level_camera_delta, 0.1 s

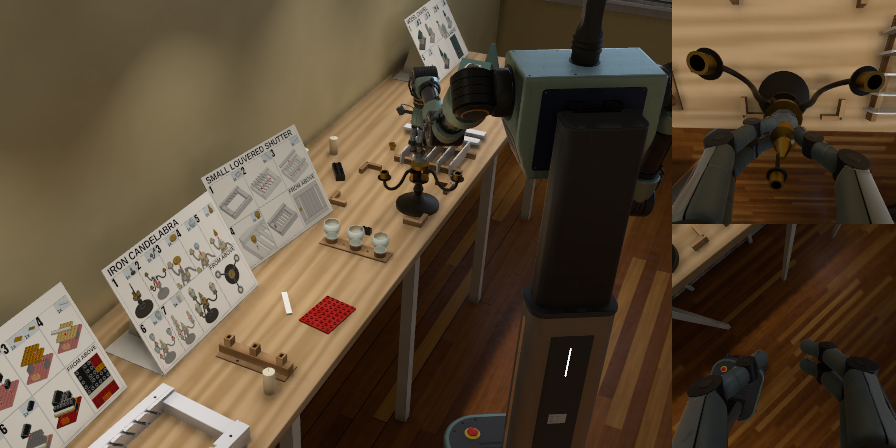R 740 1145 2196, -5 94 35, 92 -10 38, 35, tips 0 -26 146, 12 26 147, -12 25 146. L 266 1218 2335, 1 100 -1, 48 0 87, 15, tips 0 17 145, 12 -14 146, -12 -17 146. Base. Camera 1424, 0 54 84, 100 0 0

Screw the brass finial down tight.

R500500499500500500501t500500500i500500500m500500500 L500499500501561500486t500476488i500518492m500519492 B500500500
